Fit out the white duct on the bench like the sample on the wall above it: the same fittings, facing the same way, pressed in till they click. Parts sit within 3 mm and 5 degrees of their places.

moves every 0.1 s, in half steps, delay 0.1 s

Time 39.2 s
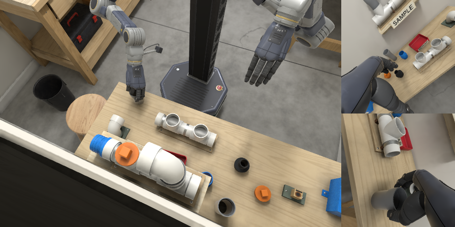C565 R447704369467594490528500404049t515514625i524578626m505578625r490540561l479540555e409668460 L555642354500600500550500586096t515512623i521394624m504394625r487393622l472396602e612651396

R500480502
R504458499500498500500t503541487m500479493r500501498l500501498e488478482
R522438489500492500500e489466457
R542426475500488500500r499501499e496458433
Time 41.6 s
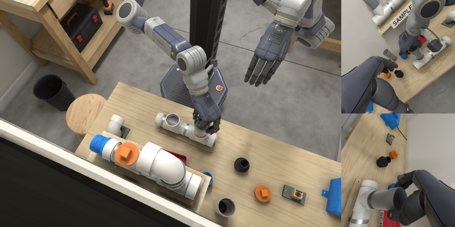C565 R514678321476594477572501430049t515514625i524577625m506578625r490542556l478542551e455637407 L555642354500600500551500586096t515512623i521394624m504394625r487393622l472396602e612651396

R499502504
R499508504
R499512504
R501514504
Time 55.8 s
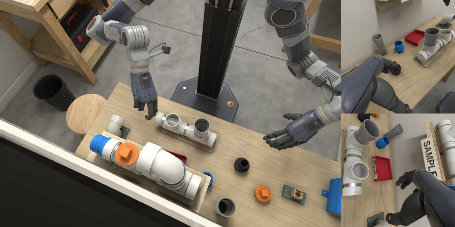C565 R465672333467593484547502412069t515506625i524590625m506590625r490541565l479539559e418658411 L579682317469591529569500573096t515512623i521394624m504394625r487393622l472396602e615681382

R577540426496496504500e547500421
R579540426496496504500e553498424
R579540428494494505500e556498432
R579540428494492505500e560496436
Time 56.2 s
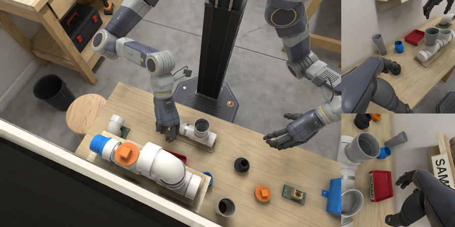C565 R482680315465592482549502413072t515503625i524590625m506590625r490541566l479539560e428657392 L579682317469591529569500573096t515512623i521394624m504394625r487393622l472396602e615681382

R577536426494492505500e564492437
R577532424492492505500e568486439
R577526422492492505500e575482442
R577522420492492505500e581478446
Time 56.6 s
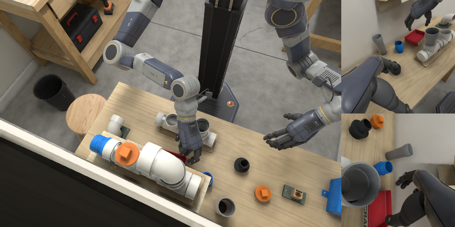C565 R500689298462590477554501416072t515503625i524590625m506590625r490541566l479539560e443654377 L579682317469591529569500573096t515512623i521394624m504394625r487393622l472396602e615681382

R571518421494492505500
R561518428494492503500
R538526456494496501500
R512530483496498500500
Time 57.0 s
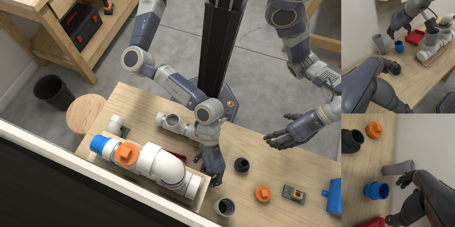C565 R516694280460587472559501419072t515503625i524590625m506590625r490541566l479539560e462649367 L579682317469591529569500573096t515512623i521394624m504394625r487393622l472396602e615681382

R498520498
R496506502
hold
hold
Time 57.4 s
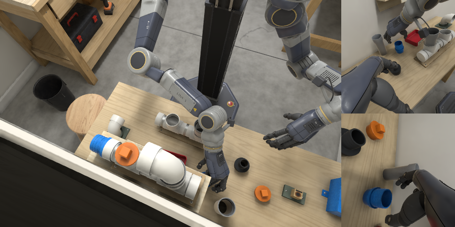C565 R518698278460587471559500419072t515503625i524590625m506590625r490541566l479539560e465650367 L579682317469591529569500573096t515512623i521394624m504394625r487393622l472396602e615681382

R498512502t500503500i500496500m500496500
R498526502t500504500i500495500m500495500
R500534502m500495500
R500538502t500504500i500497500
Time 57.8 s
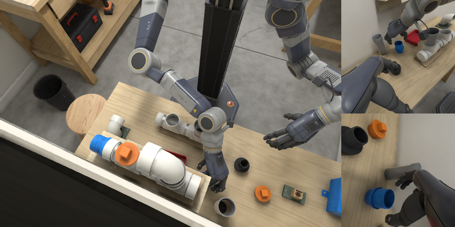C565 R518701278460587471559500419067t515505625i524587625m506587625r490541566l479539560e465652367 L579682317469591529569500573096t515512623i521394624m504394625r487393622l472396602e615681382

R498534502t500504500i500498500m500498500l500500499
R498526504t501515499i499492500m500492499r500500498l500501498
R500514504t500503500i500498500m500498500r500499500l501500500
Rt500498500i500502500m500501500
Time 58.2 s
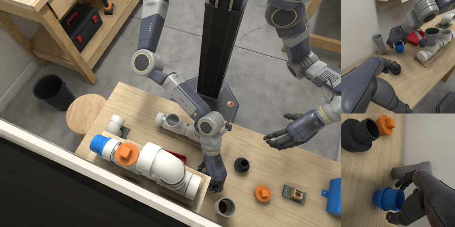C565 R518709278460587471559500419056t515512625i524583625m506583625r490541565l478539559e467654368 L579682317469591529569500573096t515512623i521394624m504394625r487393622l472396602e615681382

R498498502l500500501
Rt500496500r500500501
Rt500504500i500495500m500496500
Rt500512500i500488500m500488500
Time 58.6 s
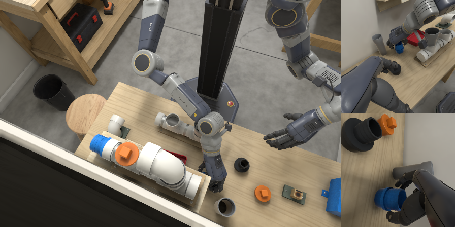C565 R518710278460587471559500419058t515510625i524584625m506584625r490540566l479539560e467655368 L579682317469591529569500573096t515512623i521394624m504394625r487393622l472396602e615681382

Ri500488500
Rt500503500i500496500m500496500
Rt501510498i499496499m500497499r500500499l501500499
Rt502526493i499489497m500491496r500500497l501500497
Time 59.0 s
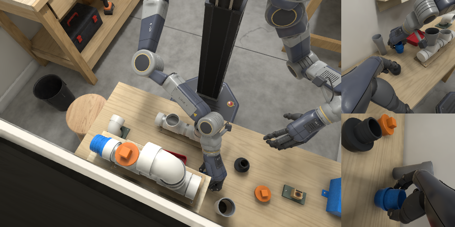C565 R518710278460587471559500419043t515517625i524575626m506575626r490540566l478539560e467655368 L579682317469591529569500573096t515512623i521394624m504394625r487393622l472396602e615681382

Rt504539487i498482496m500483494
Rt503537487i498481495r500500497
Rt503538487i498478495m500480494r500500497l500500497
Rr500500497
